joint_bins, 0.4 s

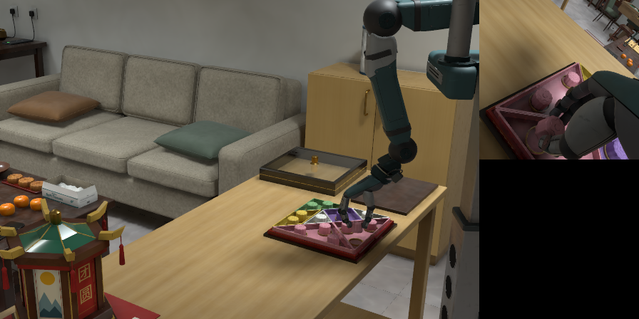R joints -93 86 113 -54 19, 13 370 71, -20 -2 -98, 21 98 -6, 25, tips 16 26 125, 21 66 125, 4 67 125. Torso joints 917. Base. Camera -1663 601 834, 94 5 -33, 6 -100 1

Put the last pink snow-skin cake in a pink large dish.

127 135 121 129 128 63 128 128 128 128 128 128 128 128 128 128 128 128 128
